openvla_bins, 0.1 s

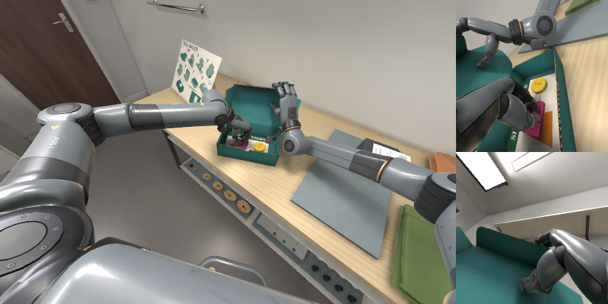R 188 -224 615, -23 -64 73, 5 -76 -65, 60, tips 17 11 124, 27 88 124, 6 85 124, -16 84 121. L 56 -48 663, 0 65 76, -96 22 -19, 6, tips 17 -36 124, 24 -58 125, 6 -58 125, -14 -59 121. Base. Camera 1317, 0 -66 -76

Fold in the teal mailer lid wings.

128 130 127 128 128 128 114 128 126 128 128 128 128 128 128 128 128 128 128 128 128 128 128 128 128 30 128 128 128 128 128 128 128 128 128 128 128 128 128 128 128
